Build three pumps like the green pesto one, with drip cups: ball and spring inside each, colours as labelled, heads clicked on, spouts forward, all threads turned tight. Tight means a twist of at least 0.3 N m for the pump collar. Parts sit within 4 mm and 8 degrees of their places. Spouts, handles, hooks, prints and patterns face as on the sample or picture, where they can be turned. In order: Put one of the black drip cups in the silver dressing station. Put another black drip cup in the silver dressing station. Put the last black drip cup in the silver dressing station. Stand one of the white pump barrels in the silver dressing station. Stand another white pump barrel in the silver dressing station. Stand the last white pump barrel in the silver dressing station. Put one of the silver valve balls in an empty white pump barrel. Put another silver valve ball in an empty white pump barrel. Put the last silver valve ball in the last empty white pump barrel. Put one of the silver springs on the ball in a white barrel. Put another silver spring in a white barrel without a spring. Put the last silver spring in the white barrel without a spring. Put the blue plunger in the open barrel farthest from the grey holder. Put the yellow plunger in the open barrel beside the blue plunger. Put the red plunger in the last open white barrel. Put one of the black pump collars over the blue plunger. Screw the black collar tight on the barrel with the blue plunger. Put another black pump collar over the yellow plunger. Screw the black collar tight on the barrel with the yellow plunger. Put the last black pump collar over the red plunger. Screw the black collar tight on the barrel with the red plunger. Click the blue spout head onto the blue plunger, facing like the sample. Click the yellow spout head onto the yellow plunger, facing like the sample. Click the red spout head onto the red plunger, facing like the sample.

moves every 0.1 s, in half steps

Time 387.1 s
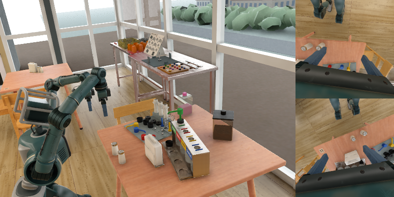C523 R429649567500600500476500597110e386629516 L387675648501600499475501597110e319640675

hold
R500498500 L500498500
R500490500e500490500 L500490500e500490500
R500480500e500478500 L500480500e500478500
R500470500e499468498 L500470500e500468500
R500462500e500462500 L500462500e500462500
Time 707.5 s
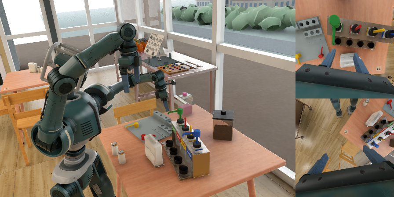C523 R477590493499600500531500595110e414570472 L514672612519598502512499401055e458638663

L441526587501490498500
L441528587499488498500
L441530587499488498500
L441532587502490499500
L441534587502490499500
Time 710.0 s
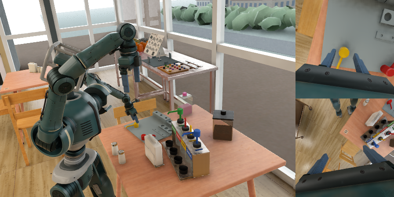C523 R477590493499600500531500595110e414570472 L457733697524596514551500414055e389633669

hold
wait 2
L501510502501498502500
L501522504
L503534503
L501542502502500499488
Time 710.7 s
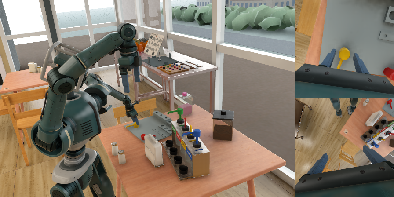C523 R477590493499600500531500595110e414570472 L457739697523596514552500414055e391635670

L499538498e514522506
L500530500e506520505
L500518500e505512503
L500510500
hold
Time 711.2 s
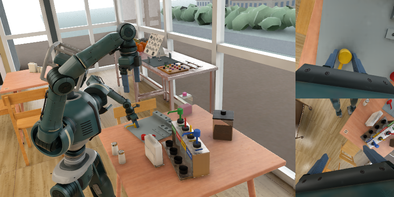C523 R477590493499600500531500595110e414570472 L457744697523596515551501414043e394639671

hold
L500500500500500500486
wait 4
L500500500500500500492
hold
hold
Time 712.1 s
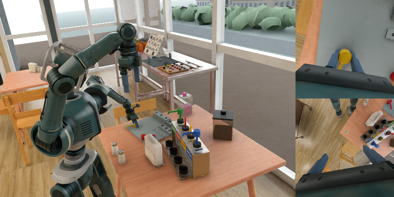C523 R477590493499600500531500595110e414570472 L457744697523596515551501414035e394639671

L500484500
L499464498
L504436493
L512414484e469462487
L521404473498502501500e471462486
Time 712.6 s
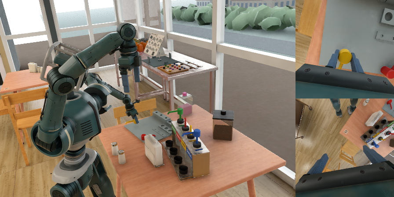C523 R477590493499600500531500595110e414570472 L458732696523596515551501414035e390632670

L528406462e479462487
L537412451500502500500e491468492
L543418443500504500500
L548424437
L551432434
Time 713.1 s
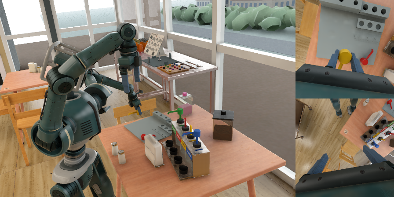C523 R477590493499600500531500595110e414569472 L468709682524596514549500413035e388624668

L554436431500502500500e530498510
L556440429500504500500
L557444426
L557448426500504500500
L558452424
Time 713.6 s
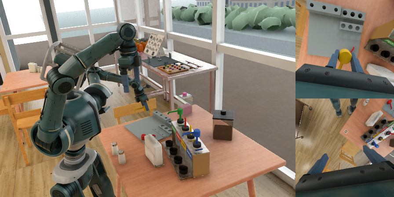C523 R477590493499600500531500595110e414570472 L483693663524596513547500412035e398623671

L560454423500504500500
L562456421e584528516
L562460421
L563462420499502498500
L563464420498504501500
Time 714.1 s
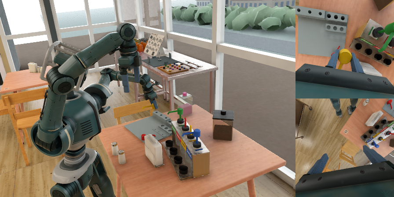C523 R477590493499600500531500595110e414569472 L499682642524596513545500411035e422630674

L565466418500504500500
L565470418
L565472418499502498500
L564474416499504498500
L566476415
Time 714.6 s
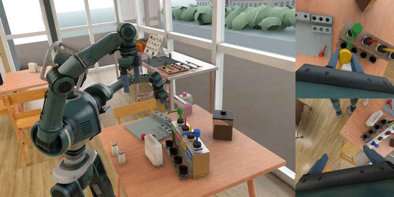C523 R477590493499600500531500595110e414569472 L516674620525596511542500409035e452639666

L566480415500504500500
L566484413
L566488413
L567494413499504498500
L567502413e567500417
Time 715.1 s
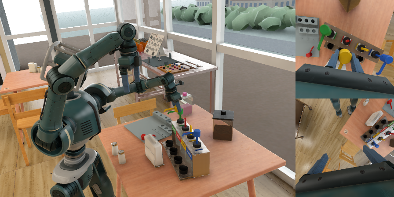C523 R477590493499600500531500595110e414569472 L534670597524596511540500408035e477645646

L566514415e555498420
L562526421499502498500
L546542438
L531550459
L515540481
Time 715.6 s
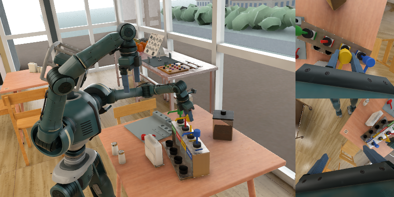C523 R477590493499600500531500595110e414570472 L547678579525596511539500408035e487646628

L505522494498502501500
L500510500
hold
hold
hold
hold
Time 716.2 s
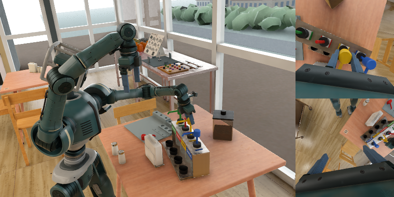C523 R477590493499600500531500595110e414570472 L548681578524596510538500407035e487648628

L501508502502500499500
L501516502
L501518502
L501514502
L500514500
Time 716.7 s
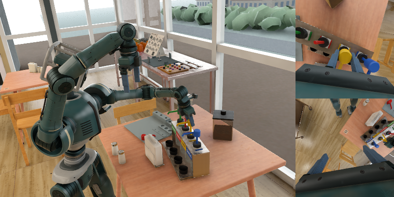C523 R477590493499600500531500595110e414570472 L548685579525596510538500407035e487649628

L500516500
L500516500
L500518500
L500524500
L502528499
